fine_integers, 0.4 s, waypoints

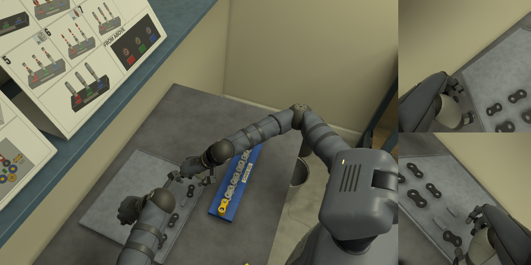R 550 -68 59, -1 0 -100, 88 47 0, 35, tips 16 12 114, 15 82 116, 6 43 74, -10 40 66, -21 39 60. L 550 181 162, 0 0 -100, -97 -23 0, 19, tips 15 -23 124, 16 -70 125, 6 -43 74, -10 -40 66, -22 -39 60. Base. Camera 121 435 1056, 42 -53 -74, -78 -62 1
55005,-6787,5940,-16177,-26862,26,3535,1604,1225,11391,1544,8182,11642,577,4338,7404,-988,3975,6601,-2129,3864,5988,54972,18079,16217,-24652,19437,-61,1857,1498,-2323,12397,1562,-7031,12517,606,-4328,7405,-1016,-4009,6607,-2154,-3869,5959,0,0,0

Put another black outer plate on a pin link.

54992,-6687,4686,-16035,-26948,57,2252,1659,2212,10533,1726,7203,10635,577,4339,7304,-988,4075,6501,-2129,3964,5888,54953,18107,16246,-24651,19436,-62,1853,1482,-2308,12397,1553,-7000,12512,596,-4368,7352,-1020,-4017,6569,-2128,-3862,5959,0,0,-1
